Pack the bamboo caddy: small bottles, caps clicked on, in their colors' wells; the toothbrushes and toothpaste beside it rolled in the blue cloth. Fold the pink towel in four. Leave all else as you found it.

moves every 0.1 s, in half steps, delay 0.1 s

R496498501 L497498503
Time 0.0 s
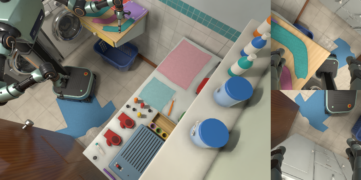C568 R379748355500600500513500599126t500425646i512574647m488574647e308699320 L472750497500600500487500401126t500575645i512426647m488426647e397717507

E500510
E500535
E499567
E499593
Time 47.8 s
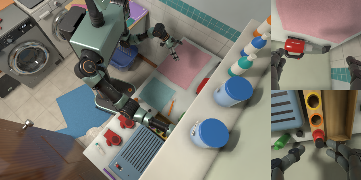C568 R567762260515598486571499571045t500468645i512531646m488530646e490718308 L583743425572564475533500594126t500575645i512426647m488426647e483755461

R435496432493492492500
R439504430493492492500m500502500
R444512433493494492500m500501500
R451520441494494494500
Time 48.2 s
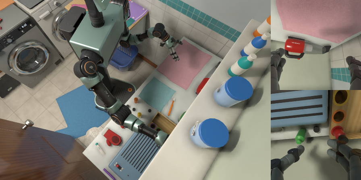C568 R555761246521596481566500575048t500467645i512532646m488532646e477723299 L582743424572564475533500594126t500575645i512426647m488426647e483755461

R470526462496496495500
R487532481497496497500
R498534494
R502530499
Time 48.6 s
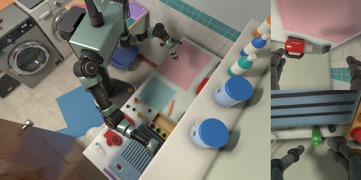C568 R549767237526594479564500577048t500467645i512532646m488532646e470724295 L582743424572564475533500594126t500575645i512426647m488426647e483755461

R503518501
hold
hold
hold
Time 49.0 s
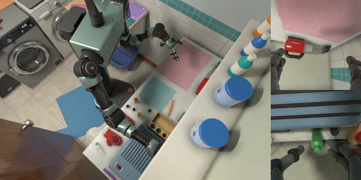C568 R549772236526594479563500577048t500467645i512532646m488532646e470725296 L583743424572564475533500594126t500575645i512426647m488426647e483755461

R498502501t500501500m500499500
R500508500499502498500t500500501m500500501
R504514499t500505500i500496500m500496500
R504520499t500503500i500497500m500497500
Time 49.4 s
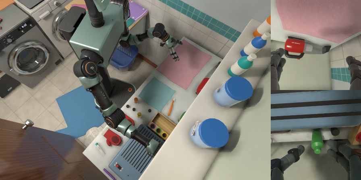C568 R549773236526594478564500577048t500467646i512532646m488532647e470725296 L582743424572564475533500594126t500575645i512426647m488426647e483755461

R506520498t500505499i500497500m500496499
R504518501t500510498i500493499m500492499
R503514501t500502500i500499500m500498500
R500508500t500505499i500495499m500495499
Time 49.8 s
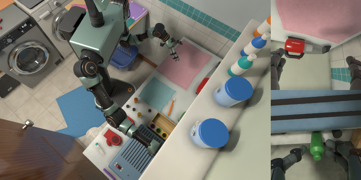C568 R551778235526594478564500577035t500475644i512527646m488526646e472724297 L583743424572564475533500594126t500575645i512426647m488426647e483755461

R500502500499500498500t500495501i500502501m500502501
Rt500496501
Rm500503501
Ri500501500
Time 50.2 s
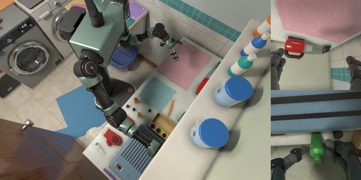C568 R551779235527594478564500577038t500472645i512528647m488527647e473724297 L582743424572564475533500594126t500575645i512426647m488426647e483755461

Rt500504500i500495500m500495500
Rt500505500
Rt500505500i500495500
Rt500505500i500495500m500494500
Rt500505500i500495500m500494500
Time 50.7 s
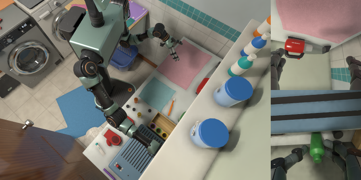C568 R551779235527594478564500577031t500475646i512524647m488523647e473724297 L582743424572564475533500594126t500575645i512426647m488426647e483755461

Rt500505500i500495500m500494500
Rt500501500i500494500m500494500
Rt500503499i500497499m500497499
Rt500509497i500494498m500494498
Rt500515494i500492496m500492496
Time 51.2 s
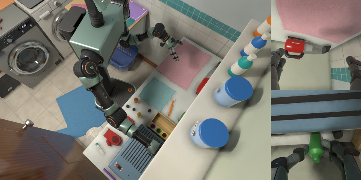C568 R551779235527594478564500577024t500477646i512519647m488518647e473724297 L582743424572564475533500594126t500575645i512426647m488426647e483755461

Ri500491496m500491496
Rt500514495i500490497m500490496
Ri500489497
hold
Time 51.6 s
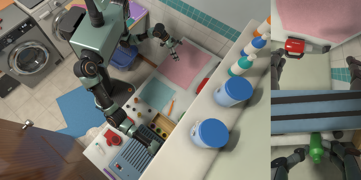C568 R551779235527594478564500577021t500480645i512519646m488518646e473724297 L583743424572564475533500594126t500575645i512426647m488426647e483755461

hold
hold
R497478503
R497458503
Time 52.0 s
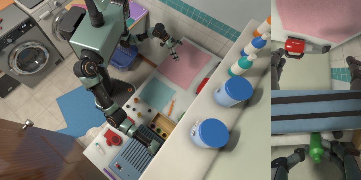C568 R551779235527594478564500577021t500480645i512519647m488518646e473724297 L583743424572564475533500594126t500575645i512426647m488426647e483755461

R497440503
R496432508501500502500
R492424520
R488424532
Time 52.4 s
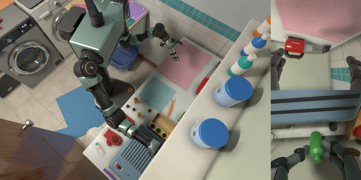C568 R551766236526594478564500577021t500480645i512519647m488518646e472723296 L582743424572564475533500594126t500575645i512426647m488426647e483755461

R486452545
R490478556
R494492572
R495496582
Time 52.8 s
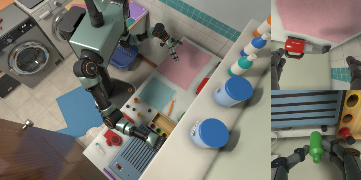C568 R548757246526594478564500577021t500480645i512519647m488518646e468726296 L582743424572564475533500594126t500575645i512426647m488426647e483755461

R495498587
R494498589
R487500588
R478504582500500500500
